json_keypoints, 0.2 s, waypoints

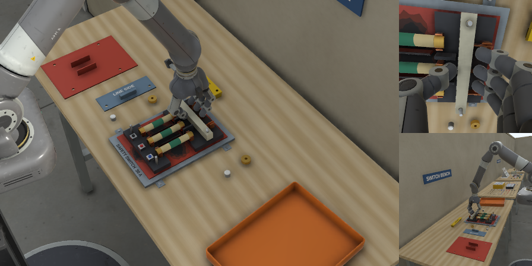R 594 100 940, 5 9 -99, 98 20 7, 25, tips 0 -26 176, 30 23 178, 0 23 178, -30 23 178. Base. Camera 136 -1093 2293, 25 61 -75, 91 -42 -4
{"arm": {"points": [587.6, 89.1, 1059.5, 571.6, 95.5, 938.6, 616.1, 104.4, 941.7], "thumb": [0.0, -25.8, 175.5], "index": [30.3, 23.3, 178.2], "middle": [0.0, 22.9, 178.3], "ring": [-30.3, 23.0, 178.1]}, "base": [0.0, 0.0, 0.000]}

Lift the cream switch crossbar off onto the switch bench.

{"arm": {"points": [586.4, 88.3, 1052.4, 571.3, 95.4, 931.4, 616.0, 104.6, 935.0], "thumb": [0.0, -25.1, 174.8], "index": [30.3, 23.1, 178.3], "middle": [0.0, 23.3, 178.4], "ring": [-30.3, 23.3, 178.2]}}
